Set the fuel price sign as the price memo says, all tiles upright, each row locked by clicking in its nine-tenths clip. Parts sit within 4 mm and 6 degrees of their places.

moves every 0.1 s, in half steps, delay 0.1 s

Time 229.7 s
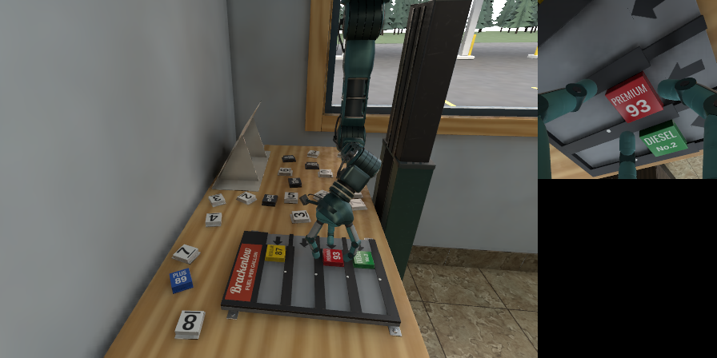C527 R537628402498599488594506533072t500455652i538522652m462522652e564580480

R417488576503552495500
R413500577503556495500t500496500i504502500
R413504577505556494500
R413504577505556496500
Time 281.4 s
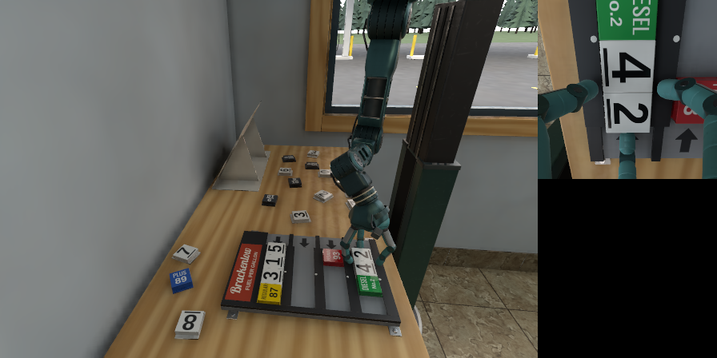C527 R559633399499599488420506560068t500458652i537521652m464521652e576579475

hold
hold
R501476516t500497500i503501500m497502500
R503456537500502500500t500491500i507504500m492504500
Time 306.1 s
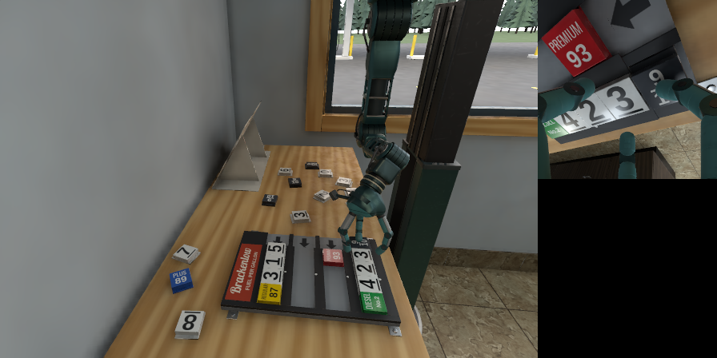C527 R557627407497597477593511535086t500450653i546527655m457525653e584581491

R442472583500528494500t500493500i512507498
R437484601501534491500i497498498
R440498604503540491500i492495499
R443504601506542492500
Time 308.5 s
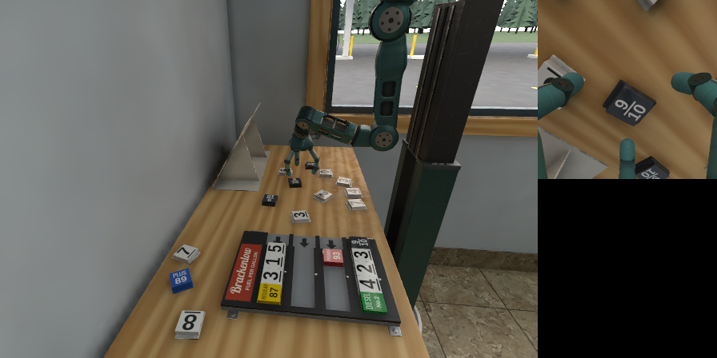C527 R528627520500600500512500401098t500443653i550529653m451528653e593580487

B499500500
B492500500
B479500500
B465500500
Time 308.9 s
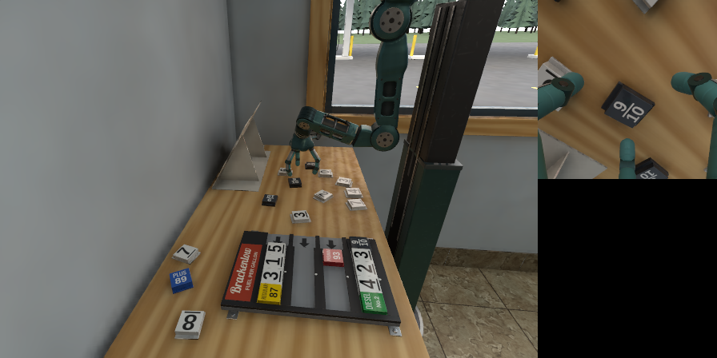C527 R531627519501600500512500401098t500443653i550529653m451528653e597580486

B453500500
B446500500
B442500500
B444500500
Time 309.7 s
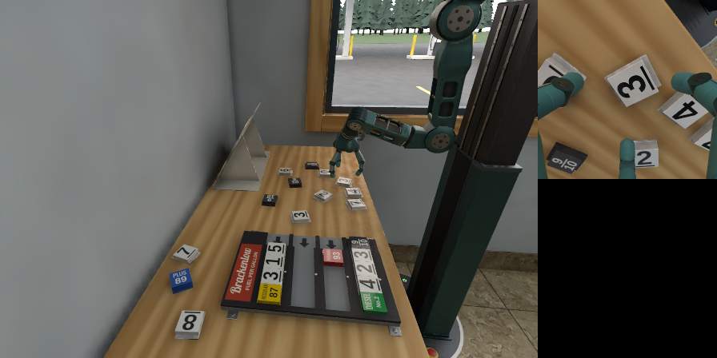C527 R573626514500600500512500401098t500443653i550529653m451528653e636580481

hold
hold
hold
hold
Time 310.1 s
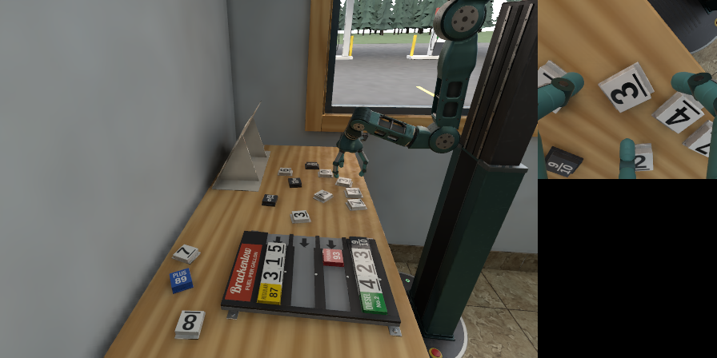C527 R573627514500600500512500401098t500443653i550529653m451528653e639580481

hold
hold
hold
hold
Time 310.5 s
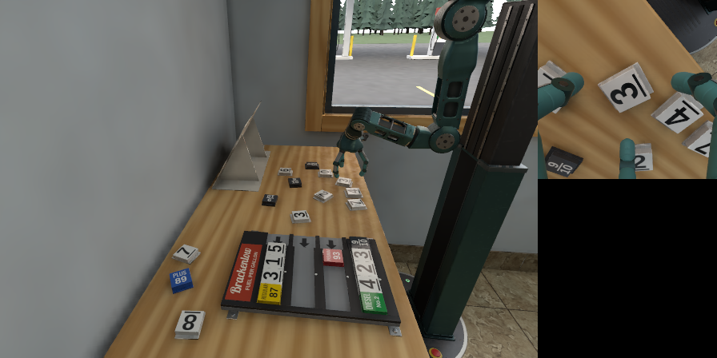C527 R574626514500600500512500401098t500443653i550529653m451528653e639580481

R495530497m501500500
R497556497t500505500i495497500m506497500
R499548498t500510500i490494500m510494500
R501530497t500511500i490494500m510494500
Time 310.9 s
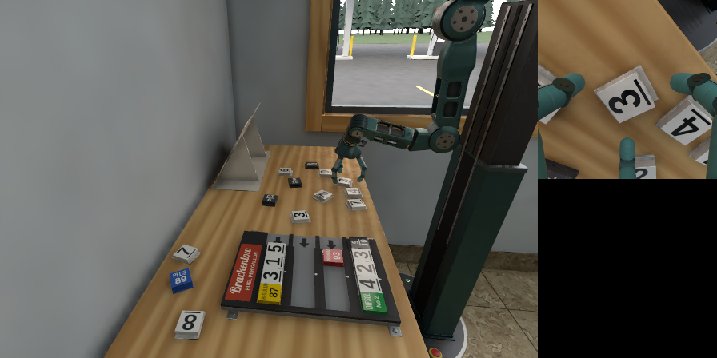C527 R574634514501600500512500401092t500446653i547527653m454527653e640580481

R499514498t500511500i490494500m510494500
Rt500512500i489494500m511494500
Rt500512500i489494500m511494500
R500500500t500513500i489494500m511494500
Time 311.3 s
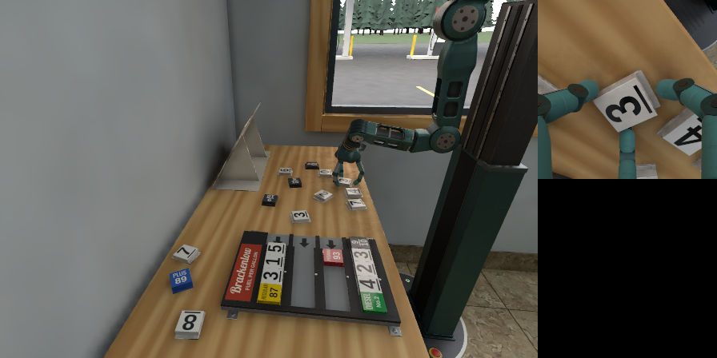C527 R573637513500600500512500401058t500462653i533519653m468518653e640580481

Rt500506500i489494500m501499500
Rt500504498i496498498m506496497
Rt500509496i493496496m514492495
Rt500513495i489494494m519489493
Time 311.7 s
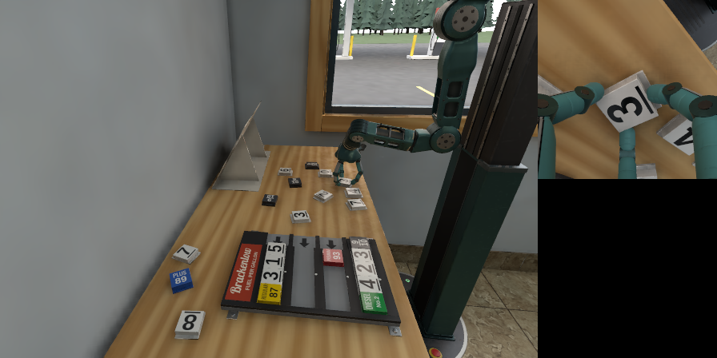C527 R574637513500600500512500401052t500464653i527516652m469518653e640580481

R498496501
R492474496m517490494
R481450485500498500500
R459446456500494500500
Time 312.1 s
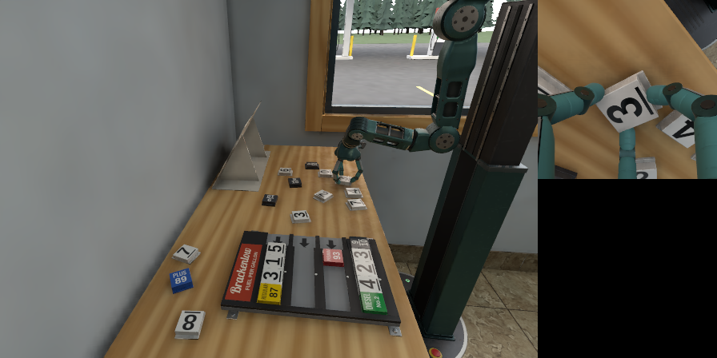C527 R572633513500600500512500401051t500465652i526515651m469518653e639580481

R442456428501490502500
R447476403501488502500
R461492388498486501500
R478500381498486501500
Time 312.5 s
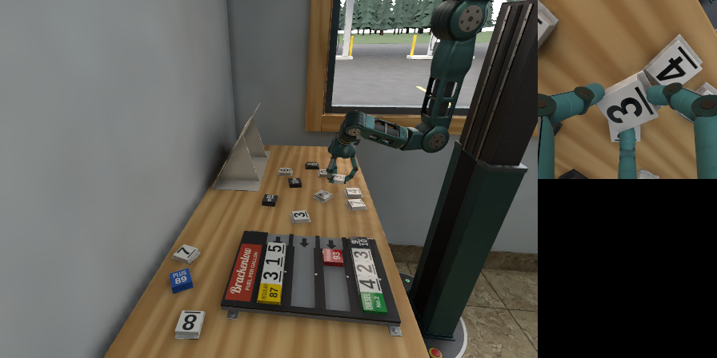C527 R561625492499600501521501402051t500465652i526515651m469518653e630581483

R486500379498488501500
R482500380496488501500i490495496m517489493
R474500380496488501500m517489493
R465502381496490501500i490495497m517489494
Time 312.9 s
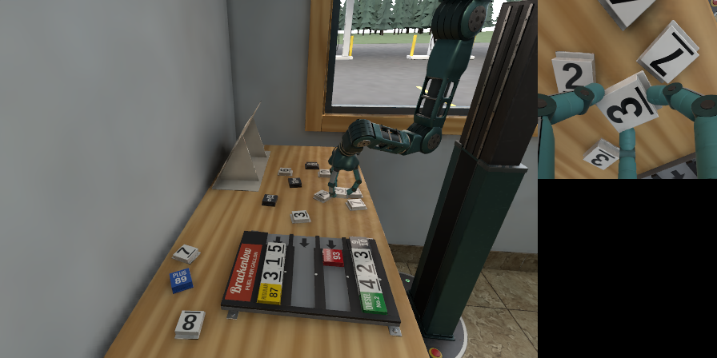C527 R557625466497600500530501405051t500465652i526515651m469518652e621580478

R460502385496492499500i490495497m516489494
R458500385497492499500i490495497m516489494
R458500385499492498500i490495497m516489494
R458504385499492498500i490495497m516489494
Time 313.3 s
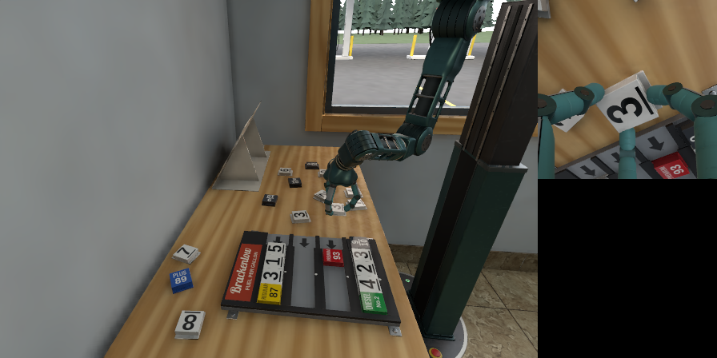C527 R548625441498600500536501407051t500465652i526515651m469518652e607576465

R462510390499494496500i490495497m516489494
R474520416501496496500i490496497m516489494
R484528448i490496497m516488494
R493520477i490496497m515488494
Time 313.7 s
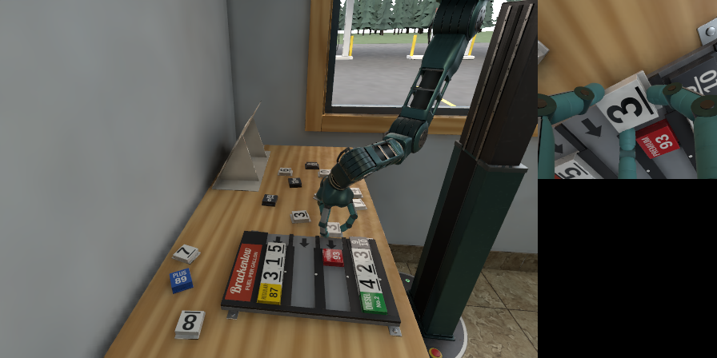C527 R542630422501600501539501408051t500465652i526515652m469518652e596567451

R499506496i490496497m515488494
Ri490496497m515488494
Ri490496497m515488494
R500502500i490496497m515488494
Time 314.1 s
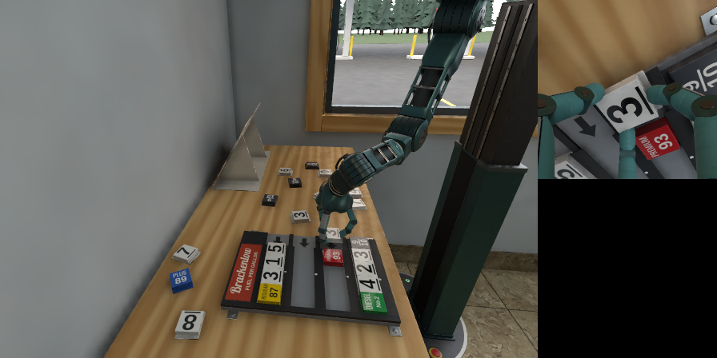C527 R542630421501600500539500408051t500465652i526515652m469518652e595566450

R499510498501498502500i490496497m515488494
R500518500i490496497m515488494
R503518501499500503500i490496497m515488494
R504512501i490496497m515488494
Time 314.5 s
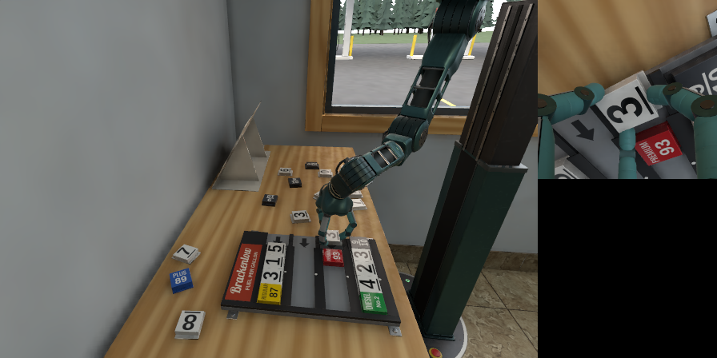C527 R541633421500600501540501408051t500465652i527515652m469518652e596567450

R506508500i490496497m515488494
R508508500i490496496m515488494
Ri490496496m515488494
Ri491497497m515488494
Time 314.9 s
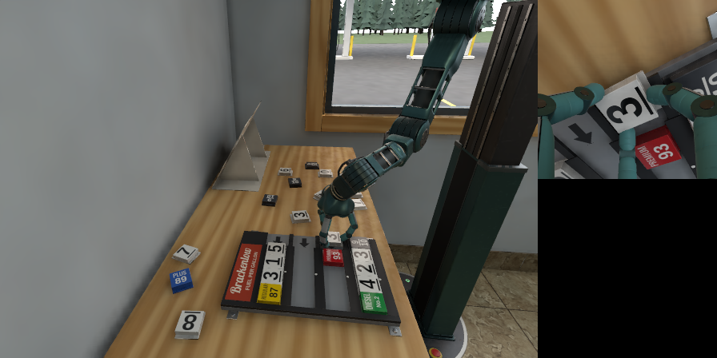C527 R542634421499600500540501408050t500465652i526515651m469518652e597567451

Ri491497497m516487493
Ri491497497m516487493
Rt500510497i493498498m512490495
R501502497t500503499i498499499m504497499
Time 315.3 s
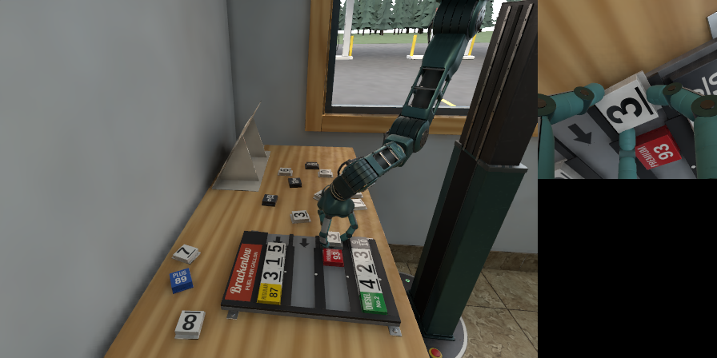C527 R542634421499600500540500408051t500465652i526515651m469518652e597567451

R501502496t500499500i501500500m499500500
R501500496t500499500i501501500
R499500496t500499500i502501500m499501500
R496500495t500498500i503502500m498501500
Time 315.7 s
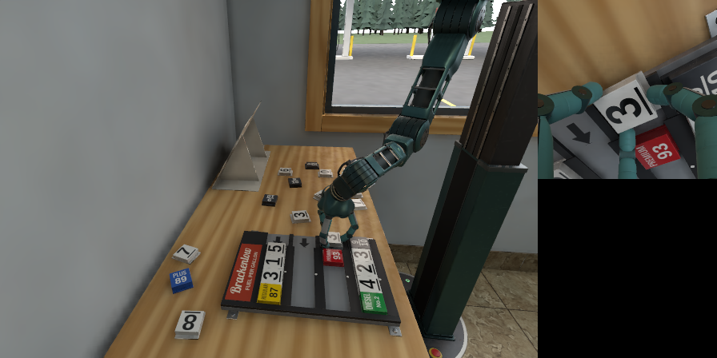C527 R543634420499600500540500408054t500463652i527516651m468519652e596567450

R496500495497500499500t500495500i508504501m495503500
R503496497487500493500t500494500i510506501
R510490499475500487500t500497500i511507501m497501500
R513488494471500486500i505503501
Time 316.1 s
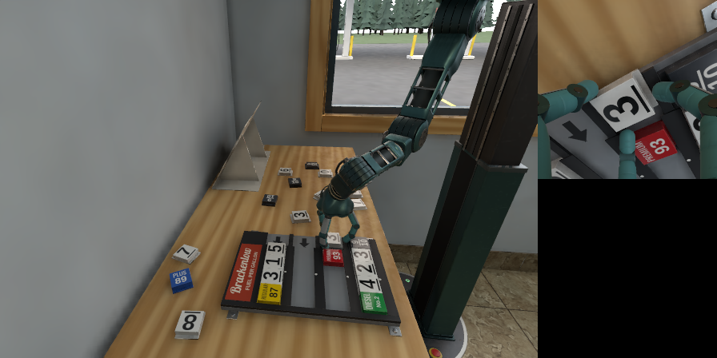C527 R543634419503600493540493409066t500457652i534519652m464521652e596567451

R511490480473500487500i504502501
R503494455483500493500
R494498433
R490500428i499500500
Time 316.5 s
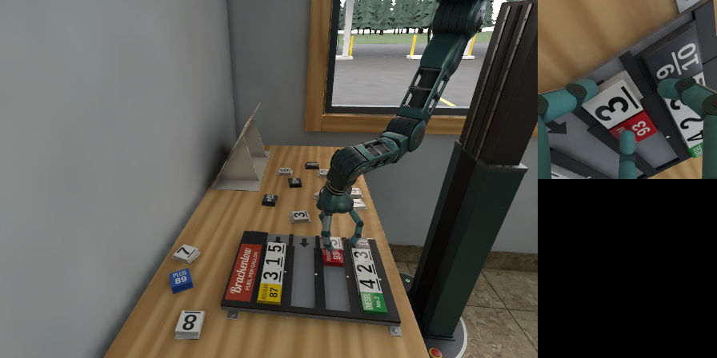C527 R544632412510597477539475411069t500457652i538522653m463521652e596568454

R491500436
R496500466
R500498492
hold
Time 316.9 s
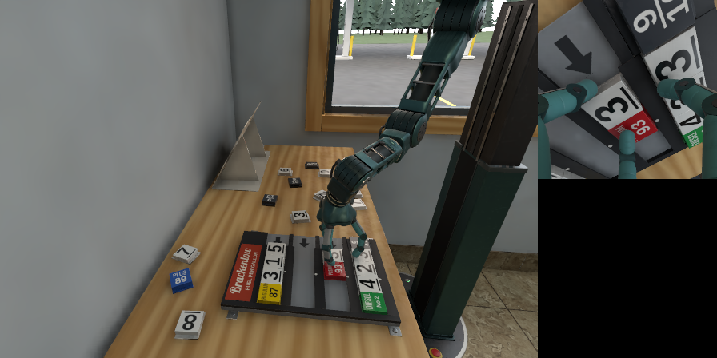C527 R543632401510597478538476411069t500457652i537521653m463521652e590561444

hold
R506476513503500501500t500497500i502501500m497502500
R513456529503498501500t500492500i507504500m492504500
R530462564505494503500t500486500i512507500m488507500
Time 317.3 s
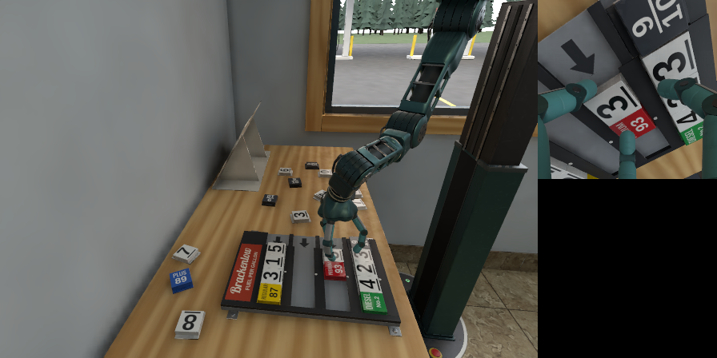C527 R544627404509597479539477411074t500454652i539523653m461523652e593564447

R545478597508490506500m490506500
R552494614510490505500
R552502616510490505500
R552506614510488505500
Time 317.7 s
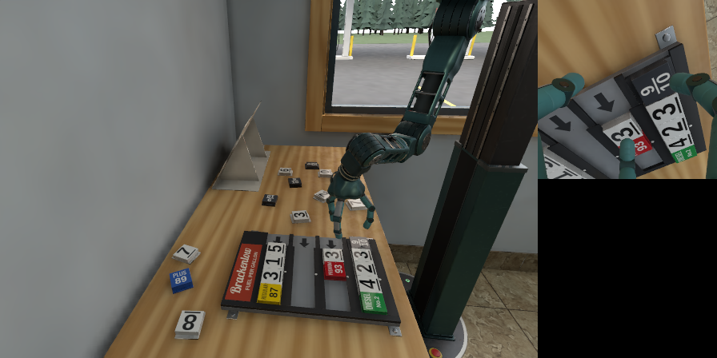C527 R554624427506599485547484413096t500443652i549528653m451528652e608576463

R554508613512488505500
R554508613512488505500
R552506614510490505500
R552508614512490505500
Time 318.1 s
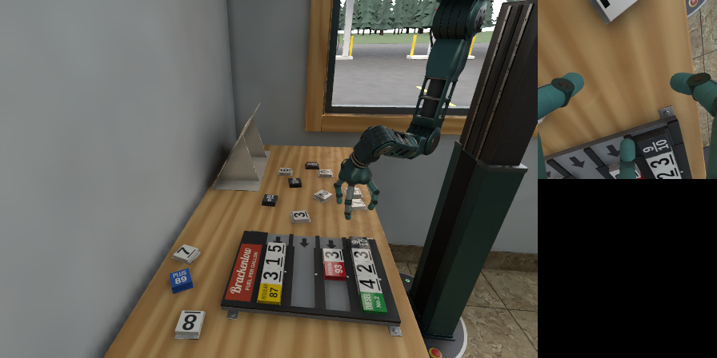C527 R566626452503600493555493417097t500443652i549528653m451528652e626581480

R549512606512490505500
R540520582509492503500
R525526553505494503500
R512520526
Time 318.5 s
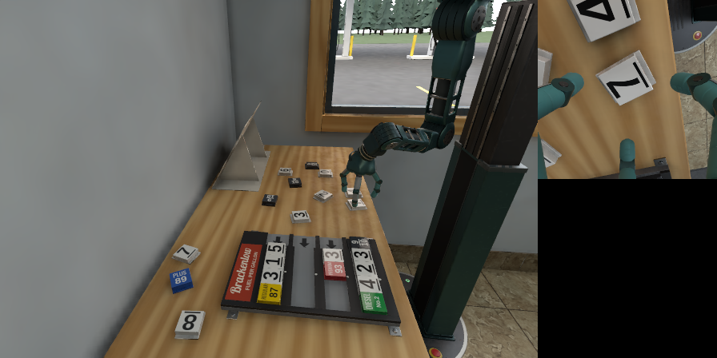C527 R574629470500600499560499420097t500443652i549528653m451528652e639580489

hold
R497500499502500499500
hold
R500500500
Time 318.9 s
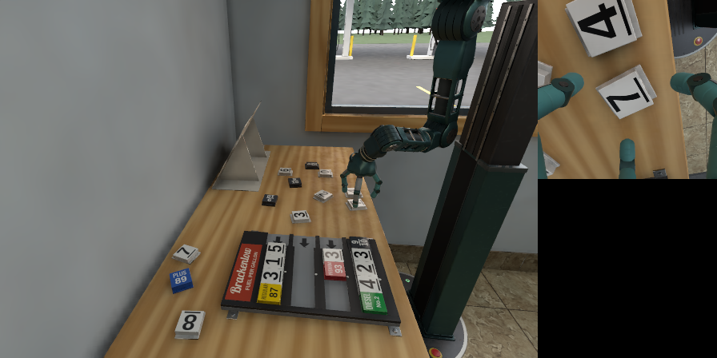C527 R575630472500600500560500420097t500443652i549528653m451528652e642580490

hold
hold
R501516497t500506500i495497500m505497500
R503532497500502500500t500512500i491495500m510494500
R502530499t500512500i490494500m511494500
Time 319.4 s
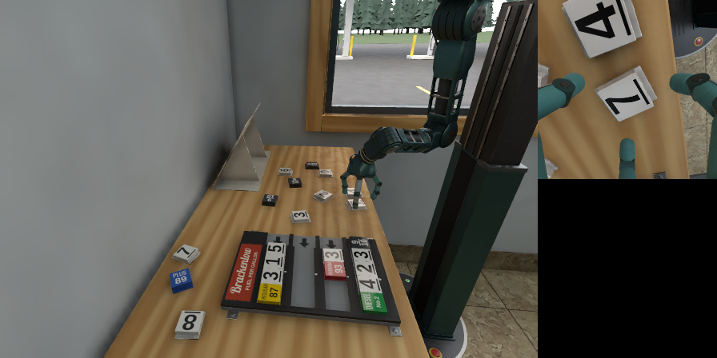C527 R575634471500600500560500420087t500449652i545526653m455526652e642580490

R500520500t500512500i490494500m510494500
Rt500512500i489494500m510494500
Rt500512500i489494500m510494500
R500500500t500512500i489494500m510494500
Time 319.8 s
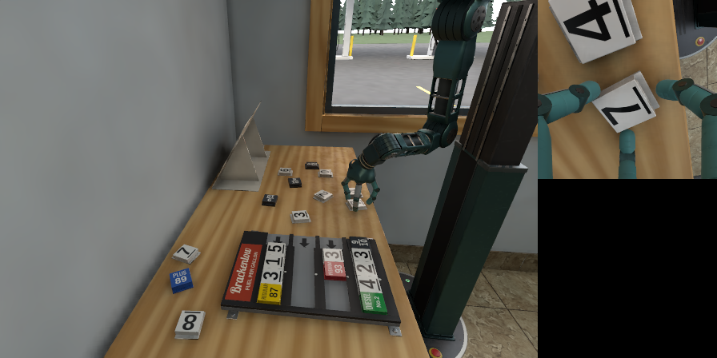C527 R575637471500600500560500420058t500464652i532519653m467519653e642580490

Rt500499500i489494500m499500500
Rt500504498i496498498m506497498
Rt500509496i494496496m513493495
Rt500514496i490494495m518490494
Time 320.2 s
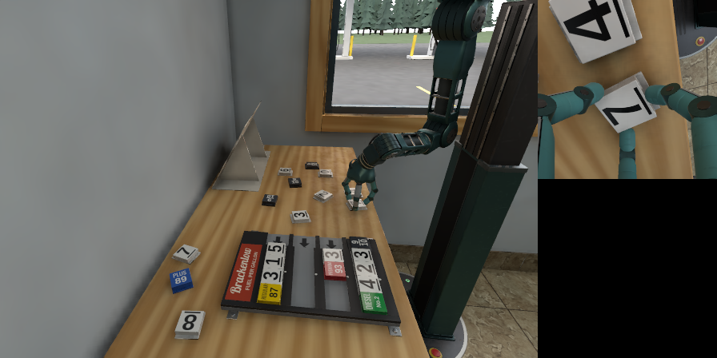C527 R575637472500600500560500420051t500465652i526515652m468519652e643580491

hold
R499496498
R495472491i491495497
R487450479500502500500
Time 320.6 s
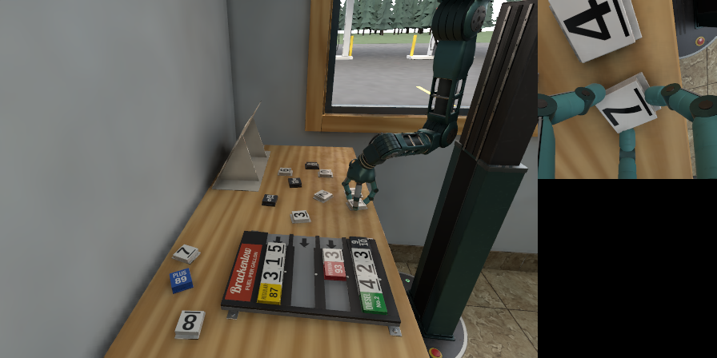C527 R575636471500600500560500420049t500466652i525514651m468518652e642580490

R466448452500508500500
R447458422500510500500
R434476403500512500500
R433492397500514500500
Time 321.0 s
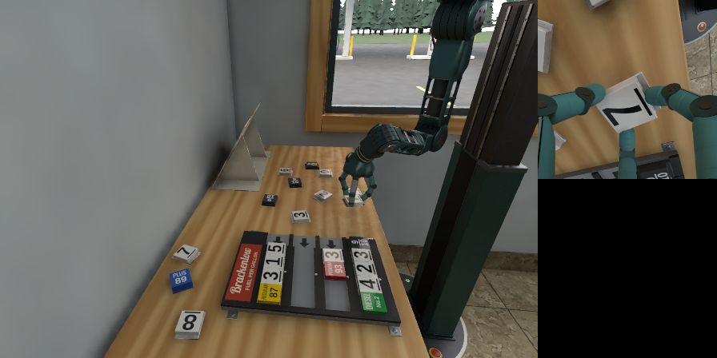C527 R565625455500600500554500416049t500466652i525514651m468518652e626581480

R433498397500514500500
R433500397500512500500
R435502397498512501500
R436508402498512501500m516489494
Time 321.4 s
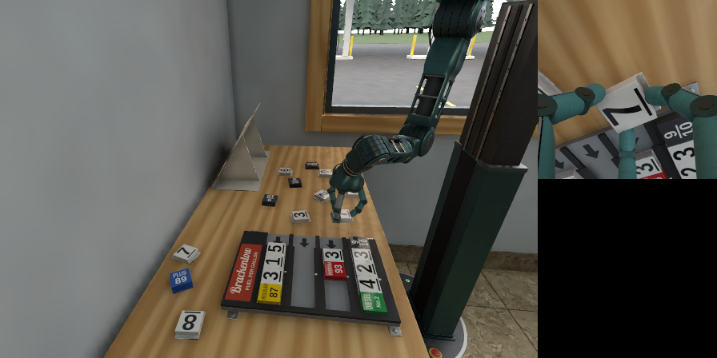C527 R552625435500600501546501411049t500466652i525514651m468518652e611577466

R452520427498510501500i492496497m516489494
R471530454m516489494
R488522481499502503500m516489494
Rm515489494
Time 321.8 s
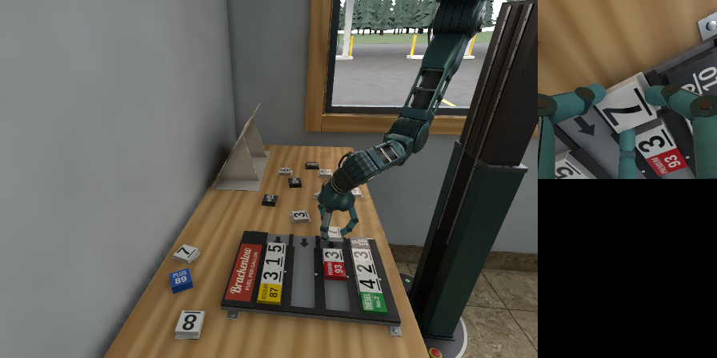C527 R542630421499600500541501409050t500466652i525514651m468518652e597567451

Rm515489494
Rm515489495
R500502500m515489495
R497510499502500499500i492496497m515489495
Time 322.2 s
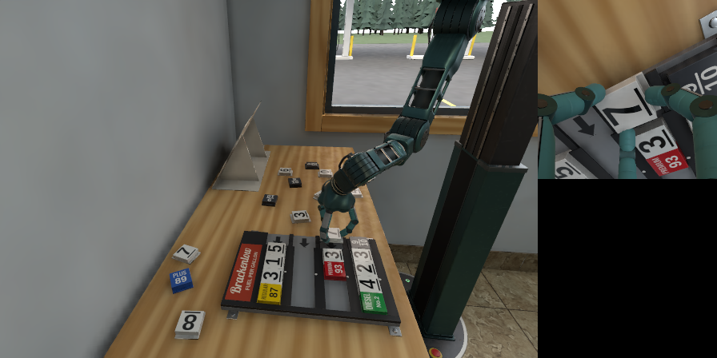C527 R542630421499600500540500409050t500466652i525514651m468518652e597568451

R498518501503500501500i492496497m515489494
R501516502i492496497m515488494
R504512501i492496497m515488494
R506508500i492496497m515489495
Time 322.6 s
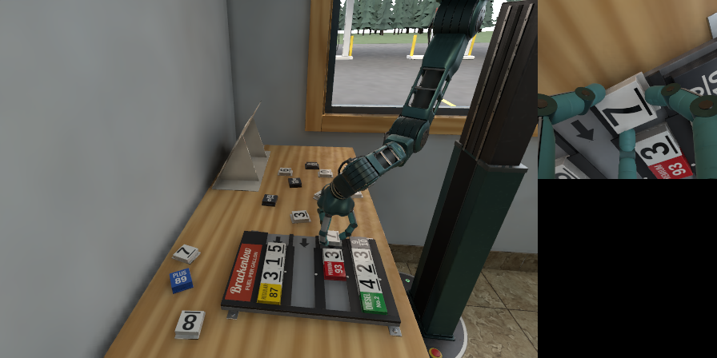C527 R542633421498600501540502409049t500466652i525514651m469518652e597567451

R509508501i492496497m514489495
Ri492496497m514488495
Rt500513496m515488495
R504500499i493496498m515488495
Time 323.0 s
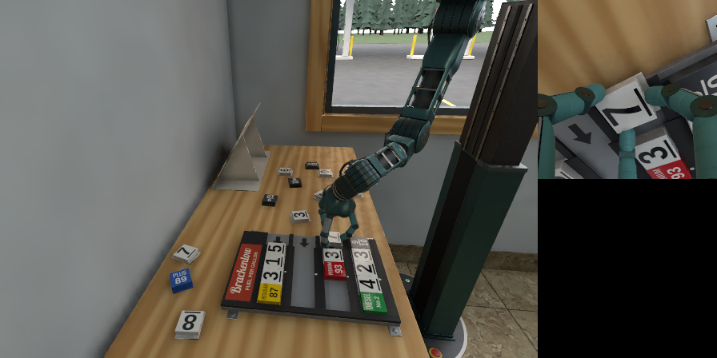C527 R543634421498600501540502409049t500466652i525514651m468518652e598568451

Rm515488495
Rt500510497i495497498m511491496
R501502497t500503499i498499499m504497499
Rt500499500i501500500m499500500
R501500496t500499500i501501500
R498500494t500499500i502501500m499501500
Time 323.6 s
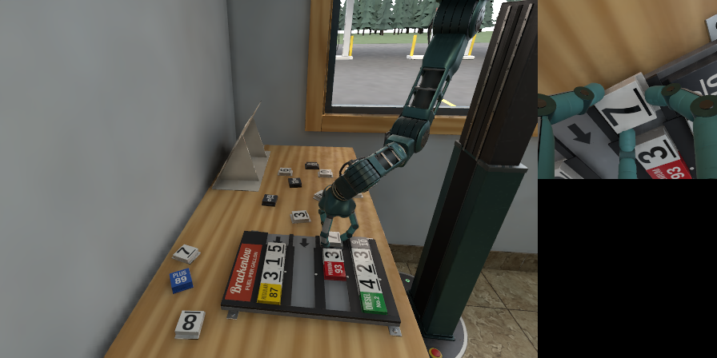C527 R543634421498600501540502409052t500464652i525515651m467519652e597568450

R496500495t500498500i503501500m498501500
R497500497497500499500t500495500i507504500m495503500
R502494499485502492500t500494500i509505501m495503500
R508490500473502487500t500496500i509505501m497502500
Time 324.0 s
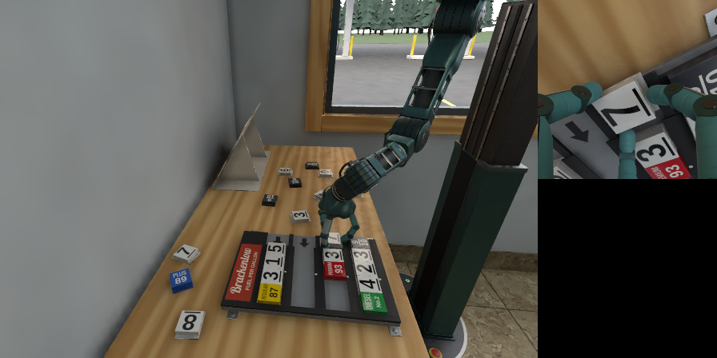C527 R543634420498600500541501409058t500461652i528516651m465520652e597567450

R510490493471500486500t500499500i505503501m500500501
R506490479472500485500m501499500
R500494454484500490500i503502501
R494498433495500497500
